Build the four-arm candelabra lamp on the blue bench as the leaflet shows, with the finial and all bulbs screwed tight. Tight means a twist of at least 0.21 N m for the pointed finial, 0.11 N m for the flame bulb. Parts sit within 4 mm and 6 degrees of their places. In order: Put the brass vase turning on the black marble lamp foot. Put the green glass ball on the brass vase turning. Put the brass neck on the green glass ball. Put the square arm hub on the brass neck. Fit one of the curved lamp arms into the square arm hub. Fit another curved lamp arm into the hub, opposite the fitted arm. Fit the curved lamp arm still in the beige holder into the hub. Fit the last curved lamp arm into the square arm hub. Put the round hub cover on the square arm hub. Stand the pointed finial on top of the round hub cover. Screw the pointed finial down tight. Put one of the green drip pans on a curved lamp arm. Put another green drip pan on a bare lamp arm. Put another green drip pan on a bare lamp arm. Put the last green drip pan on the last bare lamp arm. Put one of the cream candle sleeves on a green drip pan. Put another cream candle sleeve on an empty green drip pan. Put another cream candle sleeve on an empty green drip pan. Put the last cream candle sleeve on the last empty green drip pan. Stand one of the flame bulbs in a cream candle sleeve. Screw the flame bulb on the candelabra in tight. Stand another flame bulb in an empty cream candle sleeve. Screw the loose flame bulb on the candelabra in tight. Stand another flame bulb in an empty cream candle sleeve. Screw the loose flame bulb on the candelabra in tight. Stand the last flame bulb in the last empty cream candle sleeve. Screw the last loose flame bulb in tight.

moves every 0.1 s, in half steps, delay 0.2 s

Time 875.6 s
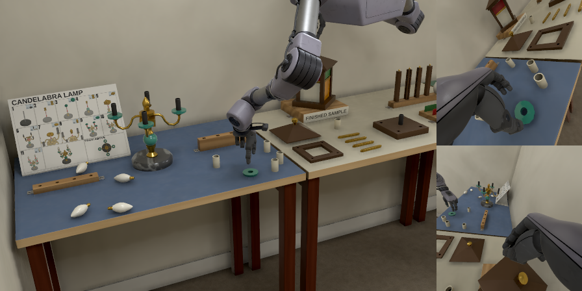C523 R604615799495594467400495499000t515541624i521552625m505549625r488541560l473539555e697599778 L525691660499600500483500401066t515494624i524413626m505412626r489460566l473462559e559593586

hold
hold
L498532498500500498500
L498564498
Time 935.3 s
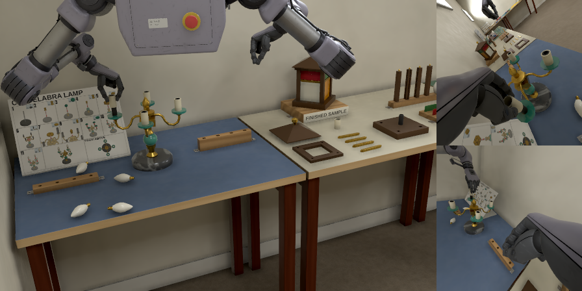C523 R535615704475594478424495564000t515541624i521552625m505549625r488541560l473539555e591599628 L399640690501600502407501463017t515470624i522436625m505439625r488457556l472460551e355601605

hold
hold
hold
L502498500
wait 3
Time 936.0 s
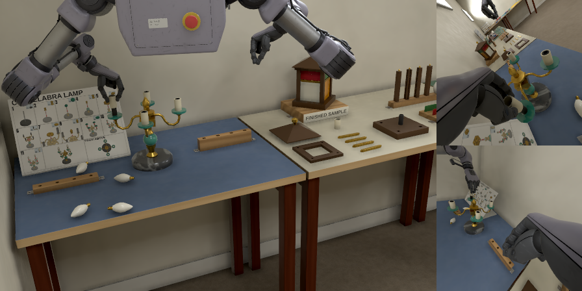C523 R535615704475594478424495564000t515541624i521552625m505549625r488541560l473539555e591599628 L400640690501600502407501463017t515470624i522436625m505439625r488457556l472460551e356602605

L500522500
L500544500
L502542498
L500524498
L498510500
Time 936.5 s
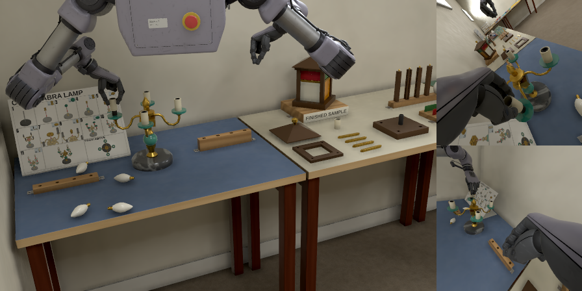C523 R535615704475594478424495564000t515541624i521552625m505549625r488541560l473539555e591599628 L400646690501600502407502463017t515470624i522436625m505439625r488457556l472460551e361607604

hold
hold
L500500500
Lt502481494i499509497m500509496
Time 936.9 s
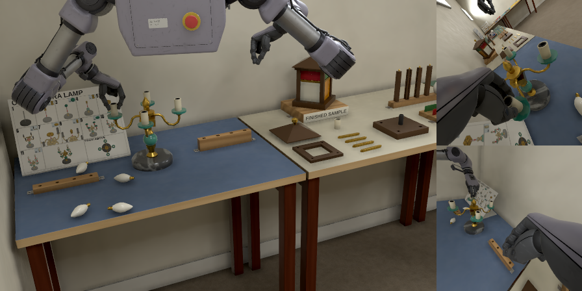C523 R535615704475594478424495564000t515541624i521552625m505549625r488541560l473539555e591599628 L400648690501600502407501463017t515470624i522436625m505439625r488457556l472460551e362607604

Lt500493498i500503499m500503499
Lt500501500i500499500m500499500
hold
L500500500500498500500t500501500i500499500
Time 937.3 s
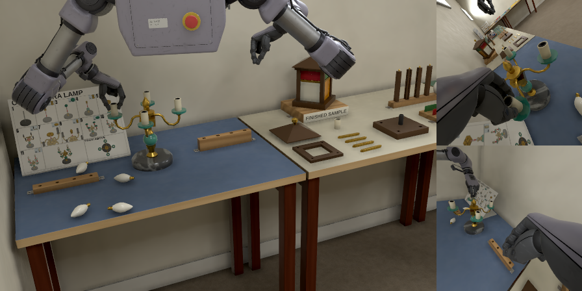C523 R535615704475594478424495564000t515541624i521552625m505549625r488541560l473539555e591599628 L400648690501600502407501463020t515471624i522435625m505438625r488457556l472460551e363608604

Lm500499500
L500500500500500500500t500502500i500497500m500497500
Lt500506500i501494500m500491500r500501503l500501502
L498496504t500509500i501490500m500488500r500501505l501502505
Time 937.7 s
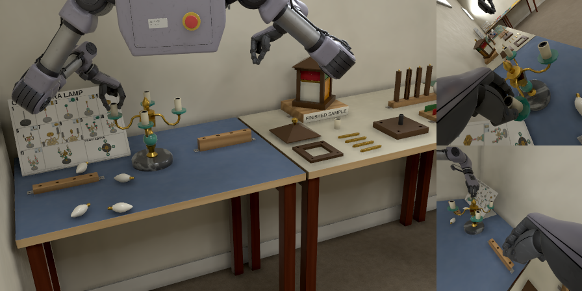C523 R535615704475594478424495564000t515541624i521552625m505549625r488541560l473539555e591599628 L400648690501600502407501463023t515473624i522434625m505436625r488457556l472460551e362608604

L489474519504504500500t500510500i501489500m500488500r500501505l501502506
L477454538506510502500t500508500i501492500m500492500r500501505l500501505
L452468558508518501500r500501504l500500504
L435504567510522501500i500499500r500502504
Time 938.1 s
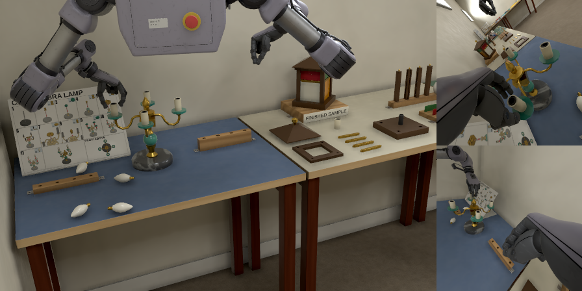C523 R535615704475594478424495564000t515541624i521552625m505549625r488541560l473539555e591599628 L398643694500600504406502466046t515483624i523422625m505422625r488458561l473462557e359605608

L424538554512524499500r500501503
L420558532512524501500r500501502
L418572508512524501500
L423578490512524501500
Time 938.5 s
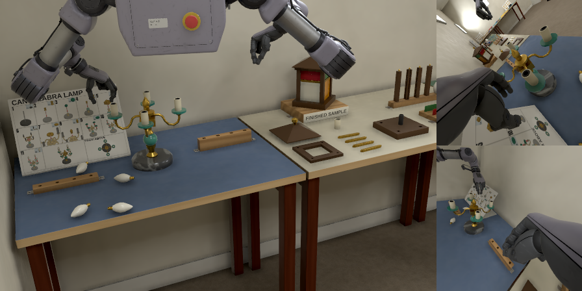C523 R535615704475594478424495564000t515541624i521552625m505549625r488541560l473539555e591599628 L380651706502599513401504485050t515486624i523421625m505421625r489460566l473462559e357603618

L430582475512524503500
L435586463512524503500
L448586450512526503500
L457584439512526503500
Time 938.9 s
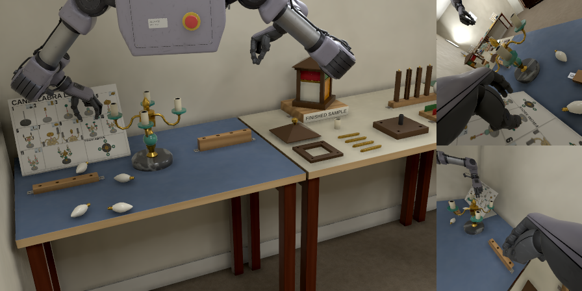C523 R535615704475594478424495564000t515541624i521552625m505549625r488541560l473539555e591599628 L366668700504598521400504503050t515486624i523421625m505421625r489460566l473462559e357603618

L468580426512524501500
L481574415512524501500
L499562406512524503500
L515546411512522501500
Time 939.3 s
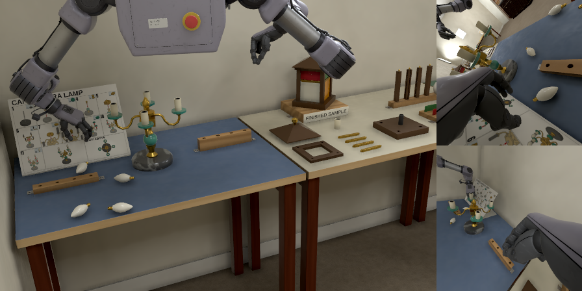C523 R535615704475594478424495564000t515541624i521552625m505549625r488541560l473539555e591599628 L361683687508596528402502519050t515486624i523421625m505421625r489460566l473462559e357604612

L514524443508514501500
L504508480
L500500500500502500500
hold
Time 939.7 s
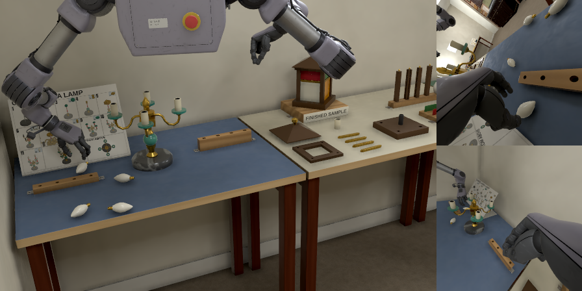C523 R535615704475594478424495564000t515541624i521552625m505549625r488541560l473539555e591599628 L363689674510594533404500529050t515486624i523421625m505421625r489460566l473462559e356602603

L500500500
L500504502
L501532510
L501562516
